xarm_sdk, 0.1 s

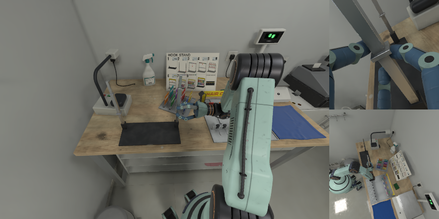R 400 -140 162, 54 84 1, 43 -27 -86, 29, tips 0 -26 146, 12 8 147, -23 14 147. Base. Camera 43 167 626, 60 -37 -71, -52 -85 0
arm.set_servo_cartesian([399.7, -140.0, 162.5, -89.6, -30.5, -33.0])
arm.set_gripper_position(174)
arm.move_thumb(0.0, -26.1, 146.2)
arm.move_index(12.1, 7.6, 146.7)
arm.move_middle(-23.3, 14.2, 146.7)
base.move(0.0, 0.0, 0.0)

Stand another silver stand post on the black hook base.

arm.set_servo_cartesian([399.7, -140.0, 141.5, -89.7, -30.5, -33.0])
arm.set_gripper_position(87)
arm.move_thumb(0.0, -24.0, 145.4)
arm.move_index(1.3, 0.7, 140.8)
arm.move_middle(-18.4, 16.3, 145.9)
base.move(0.1, -0.1, 0.0)
